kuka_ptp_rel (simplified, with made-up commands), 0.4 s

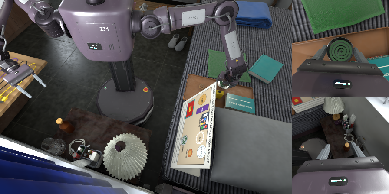R joints 72 131 -80 138 -42 35 -124, 307 -324 356, 40 58 -71, 82 -57 0, 70. L joints 16 104 -84 78 -41 10 46, 58 730 123, -32 19 -93, 50 87 0, 87. Torso joints 509. Base. Camera 696 237 973, -51 -3 -86, -4 100 -1

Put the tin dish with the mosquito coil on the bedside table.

L: PTP_REL {A1 0.09, A2 1.08, A3 0.21, A4 0.97, A5 -0.31, A6 0.08, A7 -0.04}
L: GRIP(77.3)
